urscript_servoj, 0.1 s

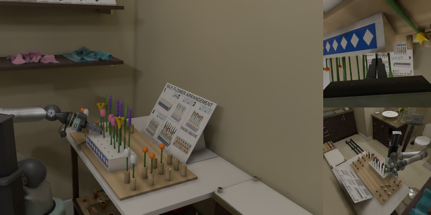R joints 94 -73 62 144 41 25 18, 365 -139 97, 33 -87 -37, 94 35 0, 3. Torso joints 320. Camera -920 -733 670, 93 21 -31, 24 -97 4
servoj([1.6340, -1.2825, 1.0783, 2.5056, 0.7229, 0.4400, 0.3101])
rq_move(247)
set_torso([0.320])

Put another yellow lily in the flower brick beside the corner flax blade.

rq_move(213)
